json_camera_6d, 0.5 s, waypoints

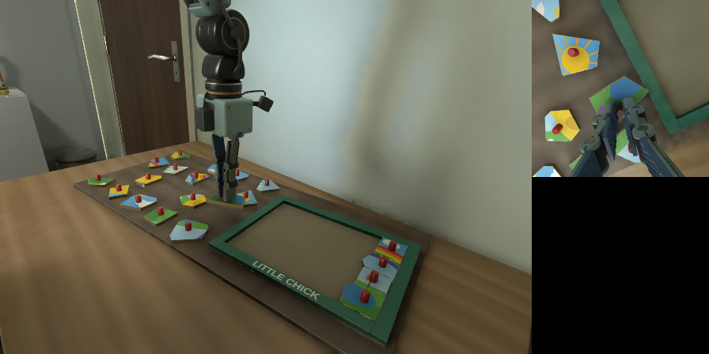R -80 23 573, -4 91 41, 65 34 -68, 10. Base. Camera 1061, 4 -91 -41
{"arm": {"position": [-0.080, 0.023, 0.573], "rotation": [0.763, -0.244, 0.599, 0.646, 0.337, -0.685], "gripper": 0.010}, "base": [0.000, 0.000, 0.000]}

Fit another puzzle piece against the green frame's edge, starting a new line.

{"arm": {"position": [0.047, 0.087, 0.438], "rotation": [0.908, -0.139, 0.395, 0.417, 0.389, -0.822], "gripper": 0.000}, "base": [0.000, 0.000, 0.000]}
